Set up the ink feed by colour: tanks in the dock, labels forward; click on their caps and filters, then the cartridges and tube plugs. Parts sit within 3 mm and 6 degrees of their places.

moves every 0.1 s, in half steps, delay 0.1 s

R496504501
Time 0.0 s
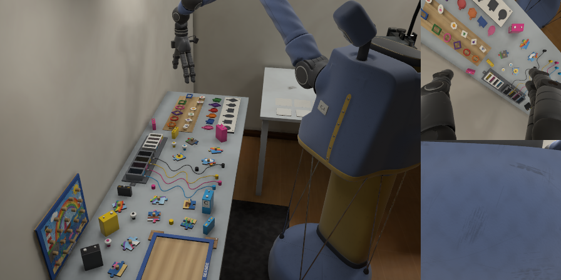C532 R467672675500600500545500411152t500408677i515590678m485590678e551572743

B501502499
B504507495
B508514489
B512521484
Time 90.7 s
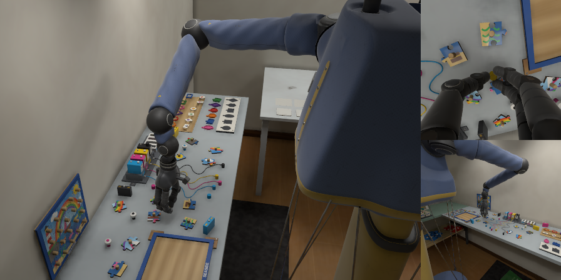C532 R461744528498600495451494413004t500487676i515513678m485514678e487611628

R458470601500506500500
R458472599500506500500e540462556
R458474601500506500500e538462548
R456472601500506500500e539462548
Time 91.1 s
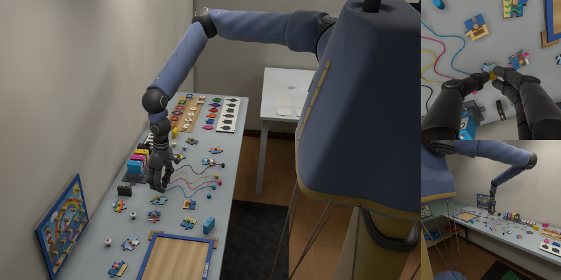C532 R452737549498600494447494416004t500487676i515513678m485514678e497604641

R458474601502506499500e538468544
R458472601502508499500e537466540
R458474601500508500500e536468536
R456474601500506500500
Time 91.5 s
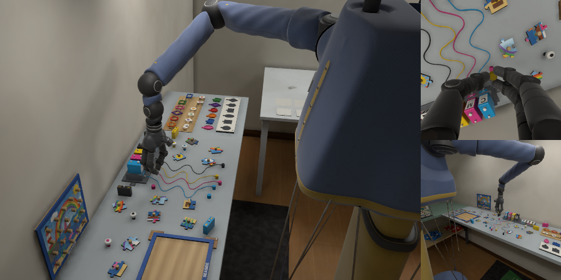C532 R444730570497600495442494418004t500487676i515513678m485514678e506597651

R458474599500506500500
R458476601502506499500
R457480603502506499500e526476521
R459490596500506500500e521480518
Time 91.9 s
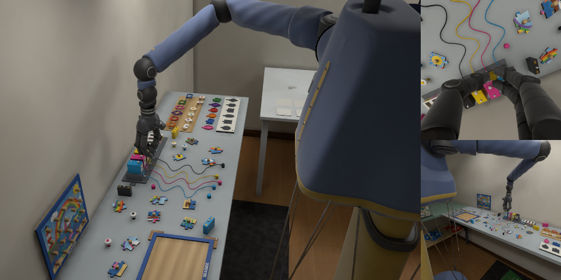C532 R435725591498600495439494421004t500487676i515513678m485514678e513593657

R463506589
R473522568
R480522541
R492526515
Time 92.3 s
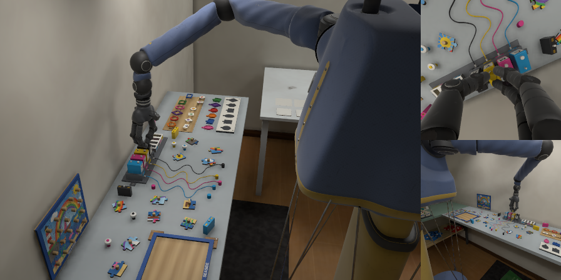C532 R429726605497600494438494422004t500487676i515513678m485514678e515593658

hold
hold
hold
hold
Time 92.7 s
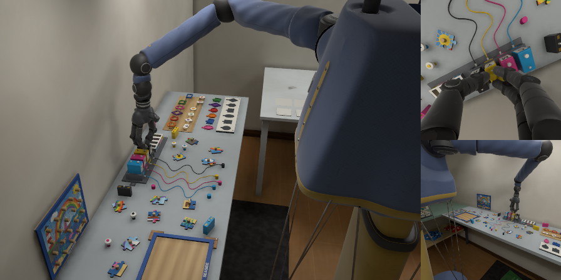C532 R429728605497600495438494422004t500487676i515513678m485514678e514595658

R499510503501500502500
R501514502499500503500
R501520502499500503500
R499520503
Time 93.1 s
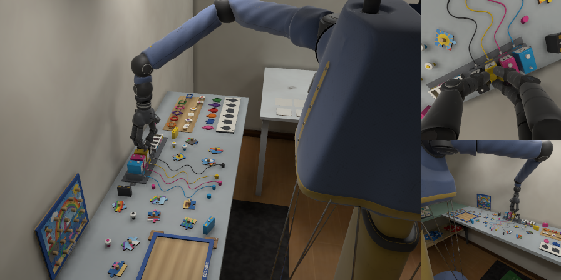C532 R429730606496600495438493422004t500487676i515513678m485514678e515596659

R499520503
R499516503
R499512503
hold
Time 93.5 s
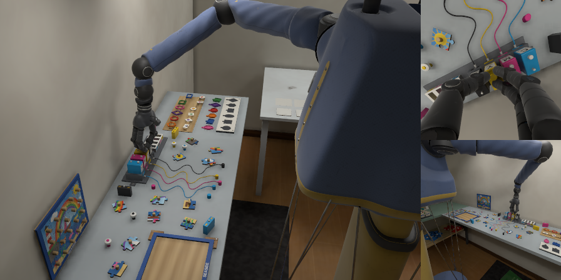C532 R429732606495600495438493422004t500487676i515513678m485514678e515597658

hold
Rt500504499i500496499
Rt500501500i500499500m500499500
Rt500499500i500501500m500501500
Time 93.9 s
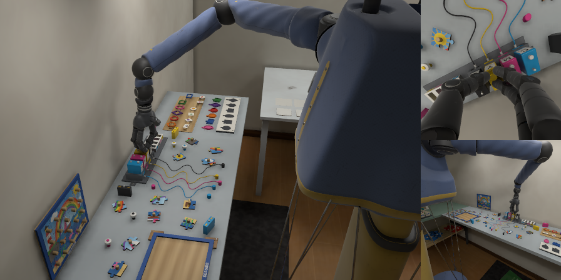C532 R429732606495600495438493422004t500487677i515513678m485514678e515597658

Rt500498500i500502500m500502500
Rt500497500i500503500m500504500
Rt500496500i500505500m500505500
Rt500494500i500506500m500506500
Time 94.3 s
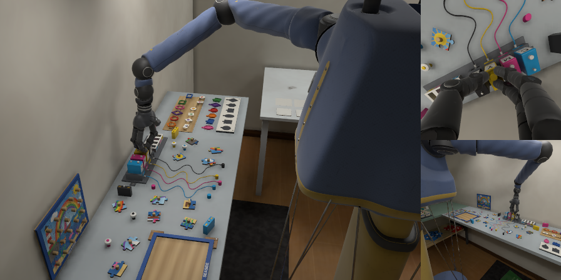C532 R429733606495600495438493422011t500484677i515516678m485517678e515597658

Ri500506500m500505500
Ri500502500m500501500
Rm500499500
R499502503i500499500
R498492501i500499500
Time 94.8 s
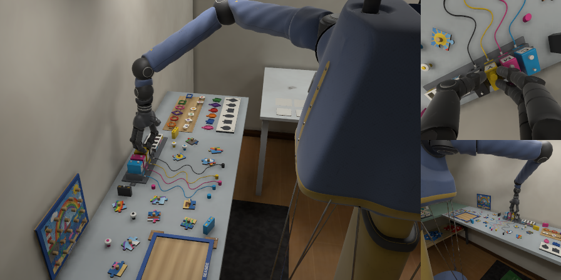C532 R429733606495600495438493422019t500479677i515521678m485521678e515597658

R499484503e506478504
R501482504496500501500
R508488506491500505500
R521498506489500510500
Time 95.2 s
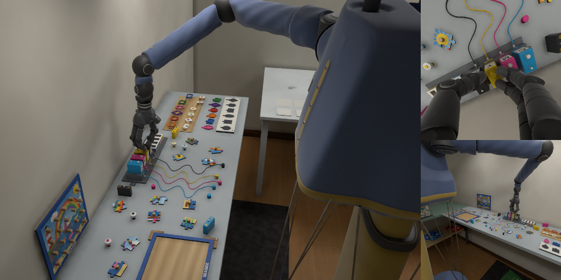C532 R430729606494600493438491422018t500479677i515520678m485520678e518595661

R528502507487500511500
R522508507488500508500
R510512505
R503516501496500501500
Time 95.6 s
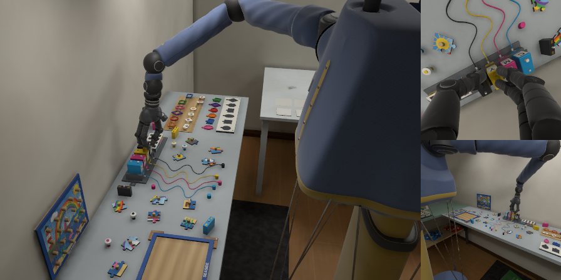C532 R434729606488598486439481423018t500479677i515520678m485520678e528597667

R501518502
R501520504
R504522505
R504526505
